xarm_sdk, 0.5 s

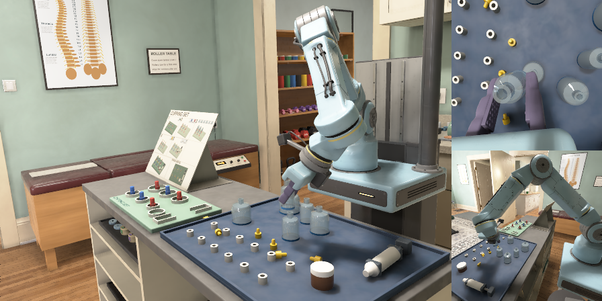R 550 191 119, 19 -54 -82, -94 -33 0, 30. Base. Camera 1108 762 373, -55 -81 -18, -82 57 -6
arm.set_servo_cartesian([550.3, 191.3, 118.9, -179.8, -34.9, -70.7])
arm.set_gripper_position(354)
base.move(0.0, 0.0, 0.0)

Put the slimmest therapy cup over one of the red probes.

arm.set_servo_cartesian([591.8, 72.5, 142.7, -179.8, -34.8, -73.7])
arm.set_gripper_position(310)
base.move(0.0, -0.1, 0.0)
